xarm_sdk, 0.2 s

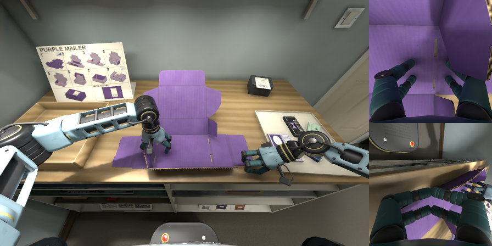R 334 -217 29, 0 71 -71, -2 71 71, 0, tips 19 -5 108, 19 8 109, -19 7 108, -19 -6 109. L 424 113 17, 0 0 -100, -2 100 0, 57, tips 19 36 131, 19 -37 131, -19 -38 131, -19 39 131. Base. Head 0 49. Camera 128 -2 512, 66 0 -75, 0 -100 0
right.set_servo_cartesian([334.2, -216.8, 29.3, 135.0, 0.9, -179.2])
right.set_gripper_position(0)
right.move_thumb(18.6, -4.8, 108.5)
right.move_index(18.6, 8.2, 108.8)
right.move_middle(-18.6, 7.4, 108.4)
right.move_ring(-18.6, -5.8, 108.5)
left.set_servo_cartesian([423.5, 113.1, 17.0, 180.0, 0.1, -178.9])
left.set_gripper_position(433)
left.move_thumb(18.5, 36.0, 130.9)
left.move_index(18.6, -37.0, 130.8)
left.move_middle(-18.6, -37.6, 130.9)
left.move_ring(-18.6, 38.9, 131.0)
base.move(0.0, 0.0, 0.0)
head.move(0.0, 48.7)

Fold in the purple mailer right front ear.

right.set_servo_cartesian([289.8, -211.7, 25.8, 135.0, 0.4, -178.9])
right.set_gripper_position(2)
right.move_thumb(18.6, -3.4, 107.6)
right.move_index(18.6, 7.0, 108.0)
right.move_middle(-18.6, 6.0, 107.4)
right.move_ring(-18.6, -4.3, 107.3)
left.set_servo_cartesian([422.7, 113.3, 5.8, 180.2, 0.0, -179.0])
left.set_gripper_position(469)
left.move_thumb(18.5, 37.0, 131.9)
left.move_index(18.6, -40.6, 131.7)
left.move_middle(-18.6, -38.1, 131.7)
left.move_ring(-18.6, 38.7, 131.0)
base.move(0.0, 0.1, 0.0)
head.move(-0.1, 48.5)
